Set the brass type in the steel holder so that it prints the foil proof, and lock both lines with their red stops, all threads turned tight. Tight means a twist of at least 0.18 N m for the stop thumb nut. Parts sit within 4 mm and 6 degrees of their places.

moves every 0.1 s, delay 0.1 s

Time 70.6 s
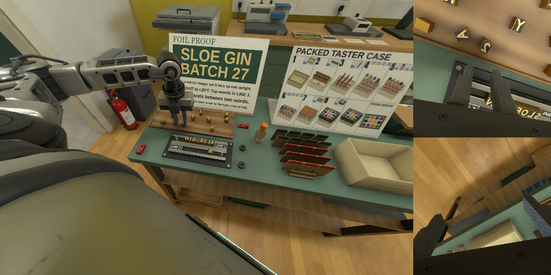C553 R604551231500600500416500554110e614519164 L476598343501600500600499502025e409540316 E531552

L482510520500467501500
L489508513500479500500
L495505505500491500500
hold
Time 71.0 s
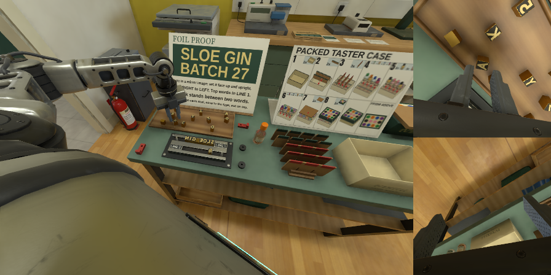C553 R604551231500600500416500554110e614519164 L469602351500600500590500544025e407538314 E531552

hold
hold
hold
L501504500500502500500
L501509500500504500500
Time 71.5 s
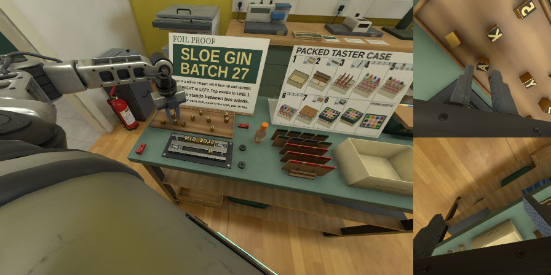C553 R604551231500600500416500554110e614519164 L469602351500600500590500544025e407538314 E531552

L500514500
L500515500
L500510500
hold
